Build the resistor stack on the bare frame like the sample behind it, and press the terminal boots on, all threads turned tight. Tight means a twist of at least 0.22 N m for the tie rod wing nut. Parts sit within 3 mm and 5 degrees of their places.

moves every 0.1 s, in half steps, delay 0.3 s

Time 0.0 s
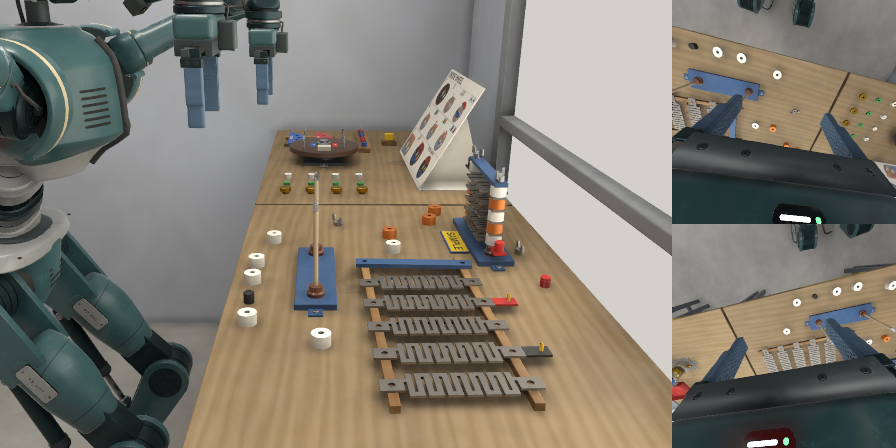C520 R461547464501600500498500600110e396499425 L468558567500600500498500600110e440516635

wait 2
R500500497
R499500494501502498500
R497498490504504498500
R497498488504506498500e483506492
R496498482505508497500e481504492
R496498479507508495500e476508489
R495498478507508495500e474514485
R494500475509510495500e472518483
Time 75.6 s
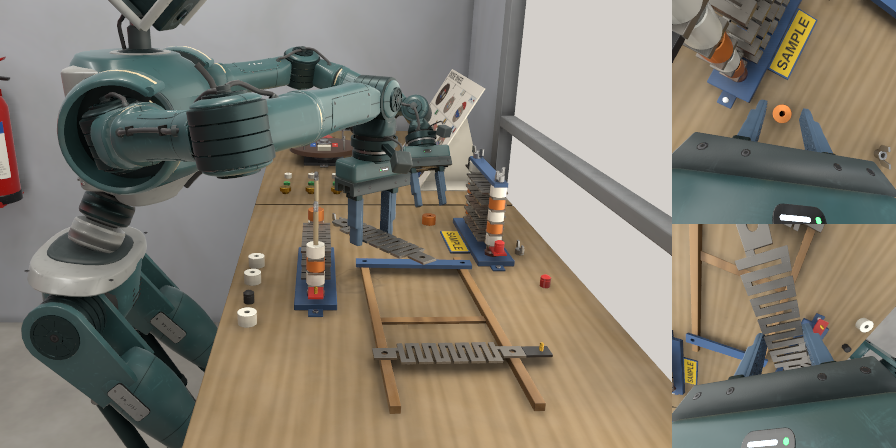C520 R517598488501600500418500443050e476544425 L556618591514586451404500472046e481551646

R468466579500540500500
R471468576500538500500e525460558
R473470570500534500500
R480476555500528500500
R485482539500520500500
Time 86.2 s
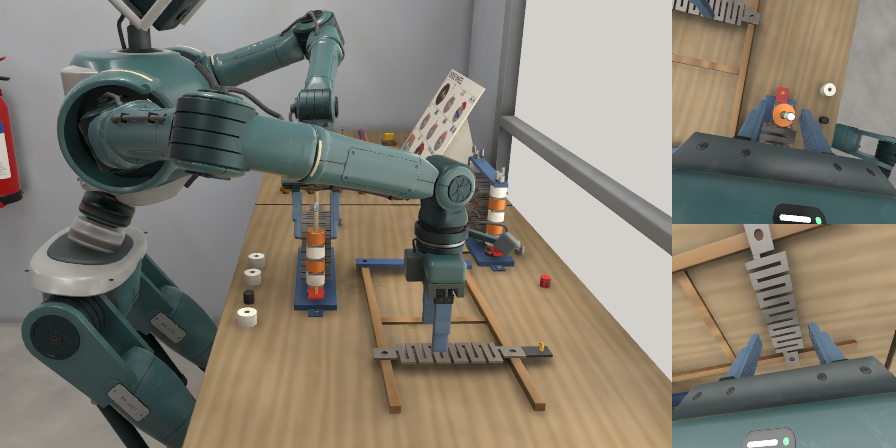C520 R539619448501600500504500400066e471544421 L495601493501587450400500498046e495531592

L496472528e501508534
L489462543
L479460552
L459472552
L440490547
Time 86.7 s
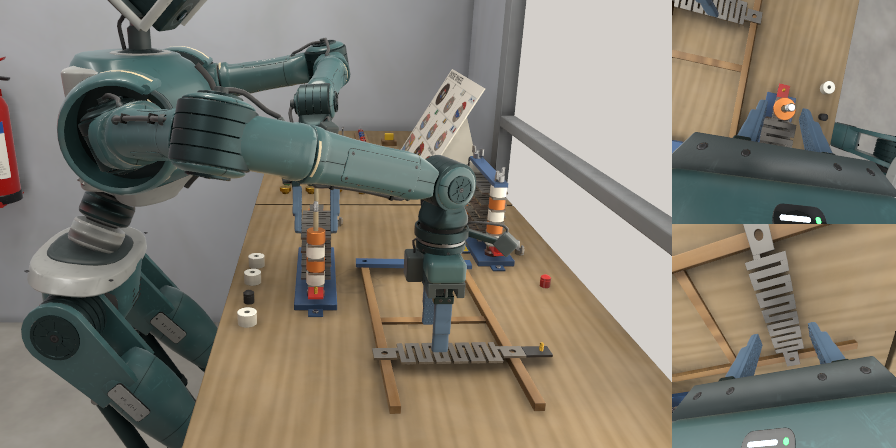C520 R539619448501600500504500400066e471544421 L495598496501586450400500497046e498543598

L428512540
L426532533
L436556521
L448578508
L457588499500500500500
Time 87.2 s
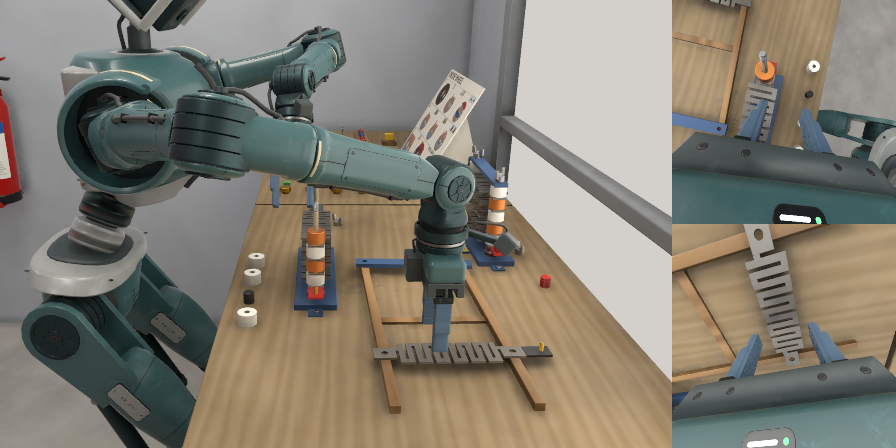C520 R539619448501600500504500400066e471544421 L483593509501586450400500497046e496538610

L466584498
L474566497e510538477
L483544499500498500500
L492522501
L497508500
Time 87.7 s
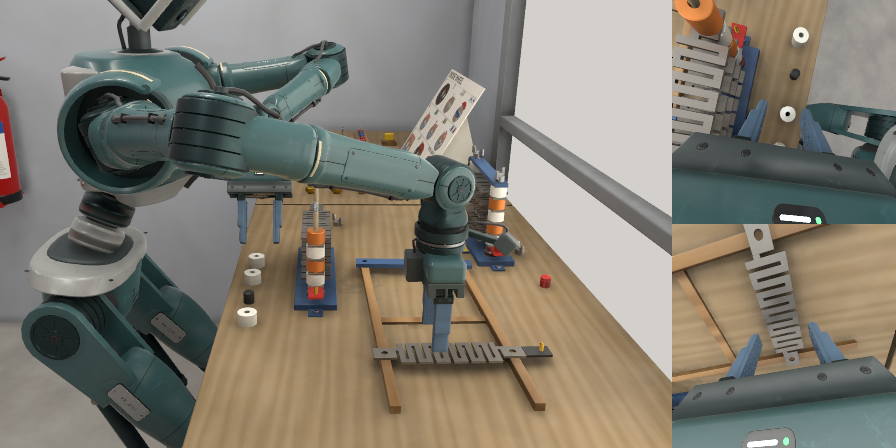C520 R539619448501600500504500400066e471544421 L470611512501586450400500497046e498547606

hold
hold
hold
L498516499500502500500
L497534498500504500500
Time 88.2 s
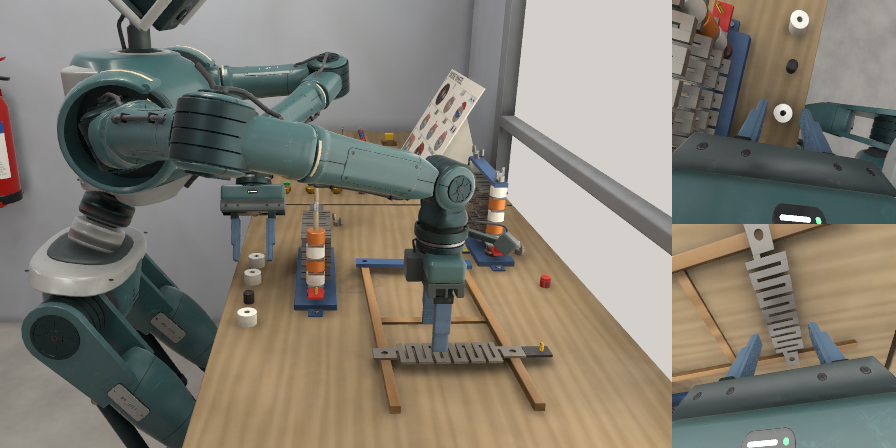C520 R539619448501600500504500400066e471544421 L467619512502586450400500496046e499551604

L497540498
L498534499
L500522500
hold
hold
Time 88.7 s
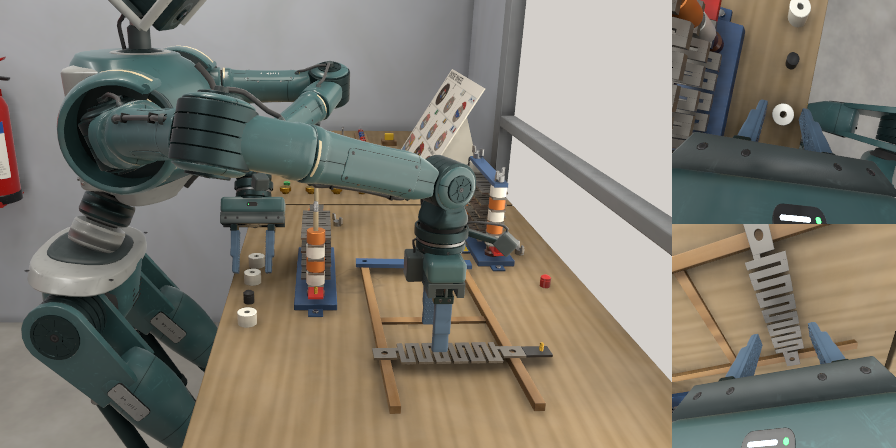C520 R539619448501600500504500400066e471544421 L466625511501586450400500498046e499555603

L500500500500500500460
L500500500500500500460
L500500500500500500460
L500500500500500500463
hold
hold
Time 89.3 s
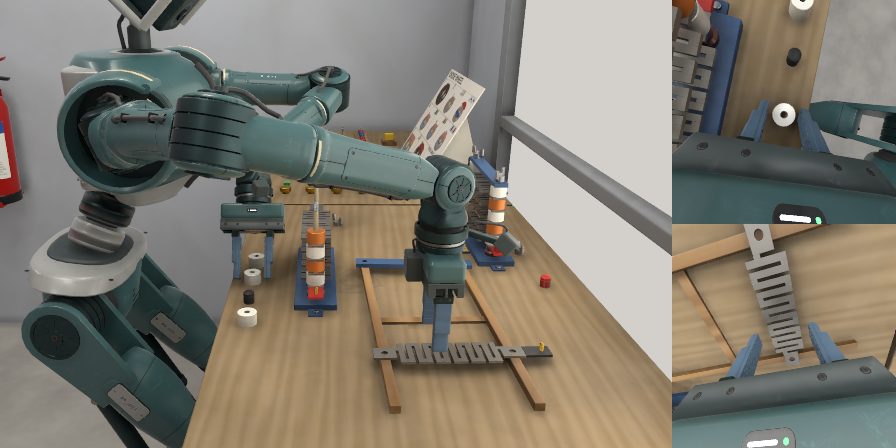C520 R539619448501600500504500400066e471544421 L466627511501586450400500498037e499558602

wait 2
L500496500
L502482501
L503462502e498462503
L510440510
L518422516
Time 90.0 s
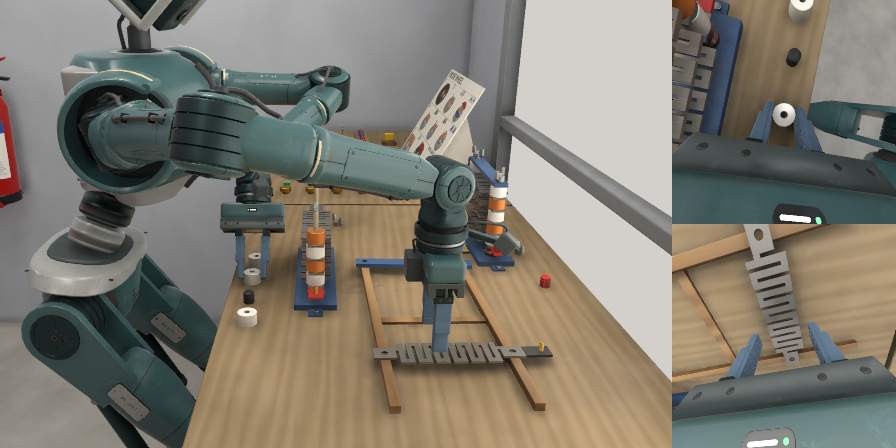C520 R539619448501600500504500400066e471544421 L466626511501586450400500498029e499557603

L524408521
L527402524
L528404532
L528408542e466452565
L524416557
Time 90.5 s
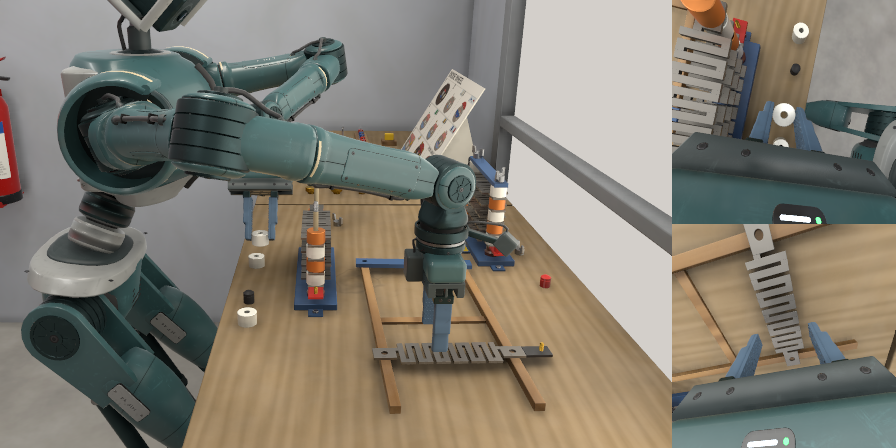C520 R539619448501600500504500400066e471544421 L470607515501586450400500498029e497544609

L522426569
L529440579
L538454581
L554472570
L564488558502500501500
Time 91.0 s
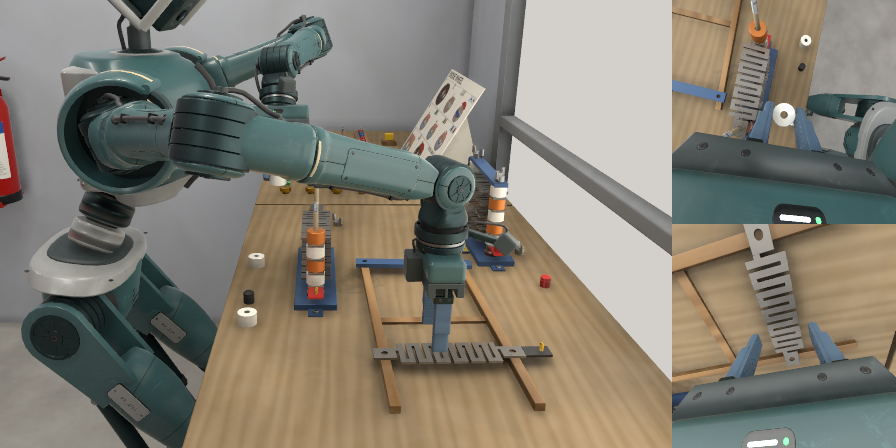C520 R539619448501600500504500400066e471544421 L478585529501586449400500498029e488533629

L559500541
L544504525
L524504511
hold
hold
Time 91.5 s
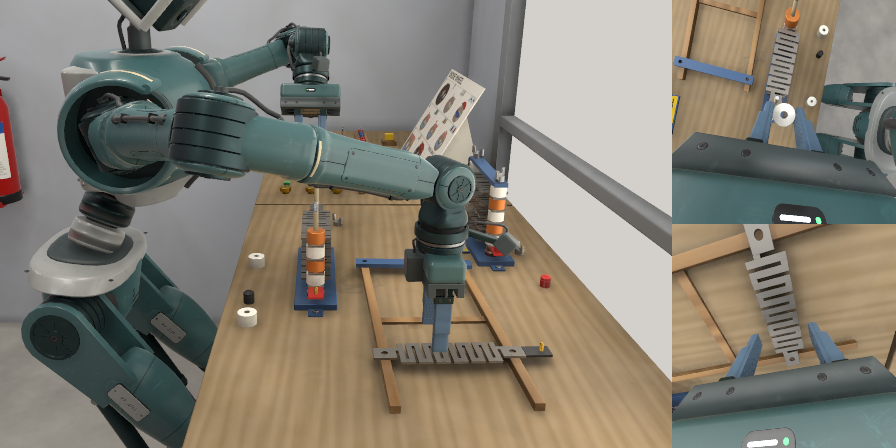C520 R539619448501600500504500400066e471544421 L492579544501586449400500498029e479539646

L500500500
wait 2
L499506482
L498510463e523490467
L500514462e523490467
L501512473
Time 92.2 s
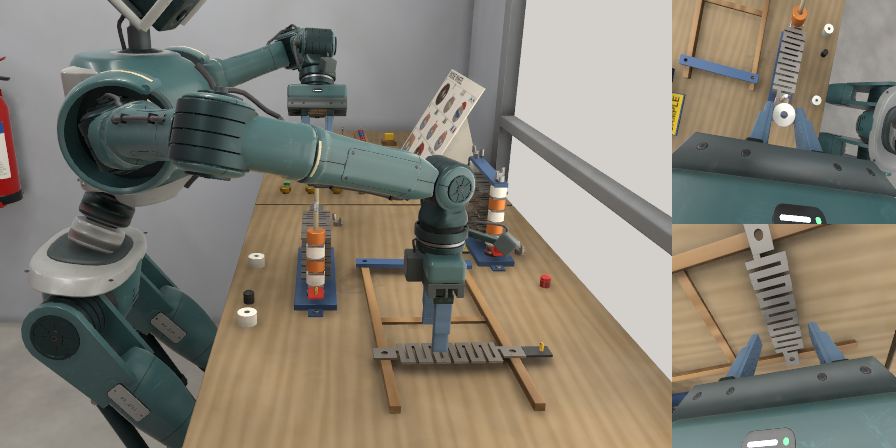C520 R539619448501600500504500400066e471544421 L494580545501586450400500498029e479540646

L500512487
L499512494
L500512497
L500512500
hold
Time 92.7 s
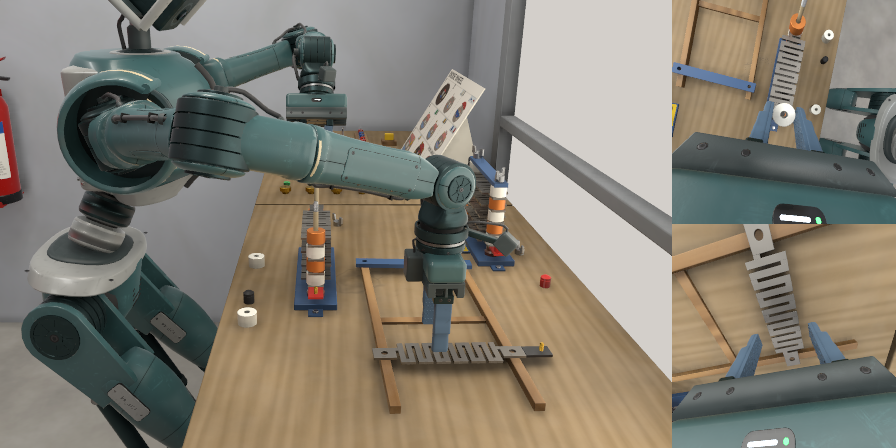C520 R539619448501600500504500400066e471544421 L494583538501586450400500498029e483539640

L500502500
hold
L500500500
R500502500 L502500501499500502500
R500518500 L503506500499500507500
R500534500 L506512499500500510500
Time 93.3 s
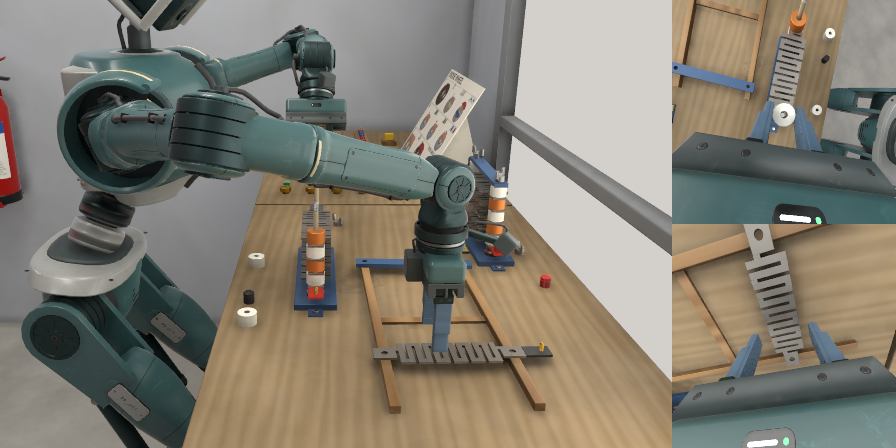C520 R539619448501600500504500400066e471544421 L494585538501586450400500498029e484540640

R500542500 L504518501499500507500
R502538501500500500460 L503522500
R502524501500500500460 L503526500501500496500
R500508500500500500460 L501528498502500494500
R500500500500500500460 L500530500501500493500
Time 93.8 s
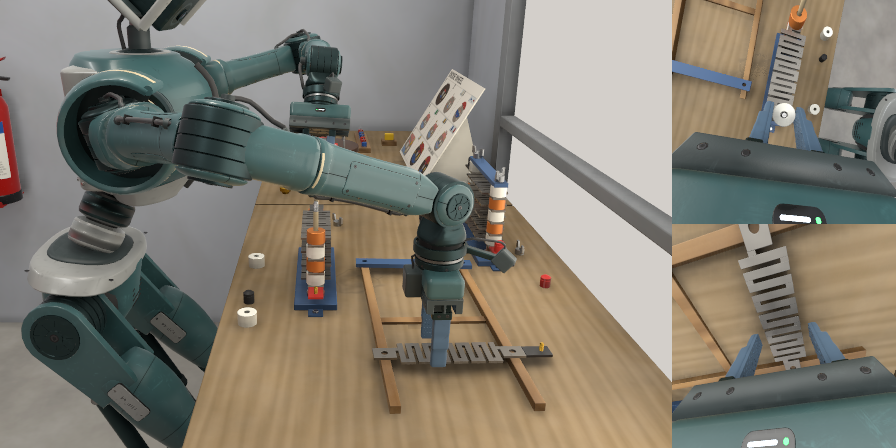C520 R539626448500600500504500400066e472546421 L494588538496586449400494498029e484542640

R500496500500500500490 L500534500499500494500
R502480501500498500490 L500540500499500494500
R501460506500496500490 L498542499500500497517e503512500
R502440520500488500500 L498528499
R501426534501478498500 L500510500
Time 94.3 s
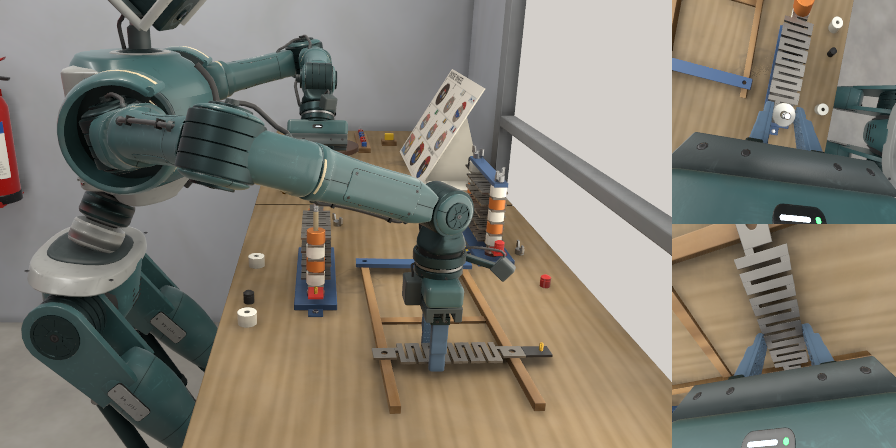C520 R539627448500600499504499400050e473547421 L494596538500586450400499498029e485545640

R503416548501468498500
R502412555500464500500 L499498504
R501412557500462500500e513460523 L500490513
R500416556500462500500 L500484526500502500500
R492420555500464500500 L505496539500506500500
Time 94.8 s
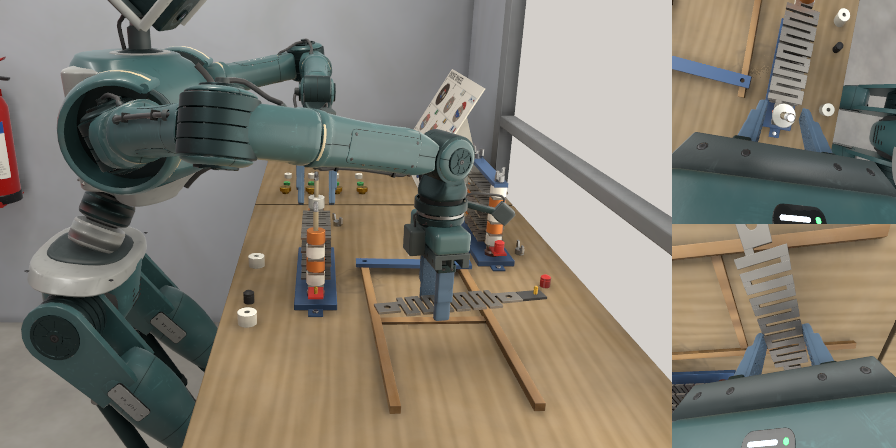C520 R539612454501600500519500402050e472542422 L494601538501586449400500498046e485547640

R484428553500464500500 L510514551500512500500
R472436552500462500500 L515532568500518500500
R462444549500462500500 L518542580500522500500
R450454547500464500500 L520546584500522500500
R440462544500464500500 L519542579500520500500
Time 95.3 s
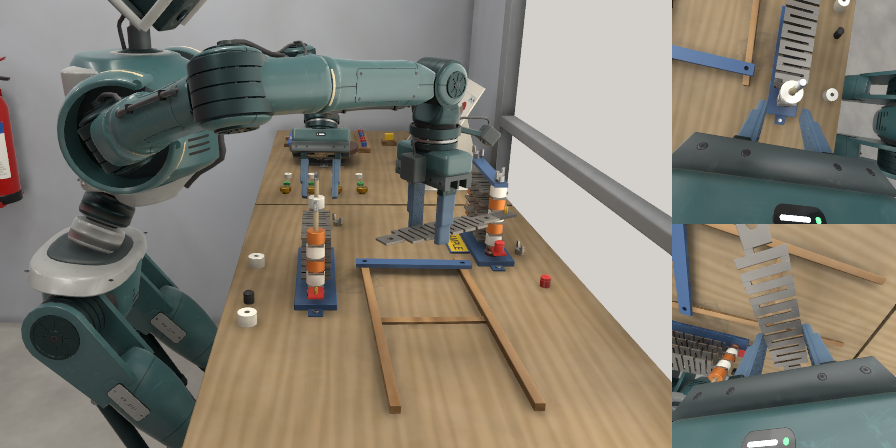C520 R537589471500600500555500416050e475533428 L495601547498586449400500505046e480549647

R430470544503462500500e479482491 L515534562502518501500
R423476543503462500500 L509524543502512501500
R420486544500464500500 L504512521500506500500
R421492545499464502500 L502504507
R424498547502462501500
